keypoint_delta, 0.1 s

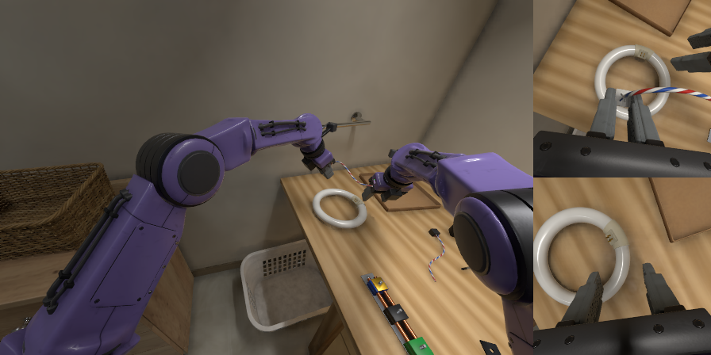R 368 440 467, 4 92 39, 100 -1 -8, 53. L 204 375 519, 51 82 25, 44 0 -90, 19. Base. Head 17 37. Camera 559, 0 61 79, 100 0 0

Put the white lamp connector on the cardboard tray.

R498441477500500499500501499 L500500500492499517509500483 B500500500 E499500
